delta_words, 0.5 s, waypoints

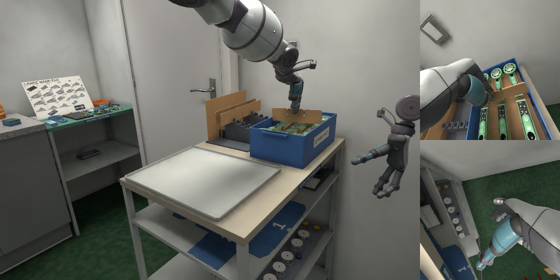R 505 448 809, -81 58 -11, 58 81 -9, 119, tips 21 -14 152, 30 130 154, 6 130 155. L 316 247 1020, 7 99 8, -45 10 -89, 0, tips 21 -49 153, 25 -67 155, 8 -55 80. Base. Camera 1237, -2 33 94, 100 7 0

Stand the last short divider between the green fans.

R right 0t500500500i500500500m500500500 L right 1 down 6t501487496i502514495m500500500 B500500500
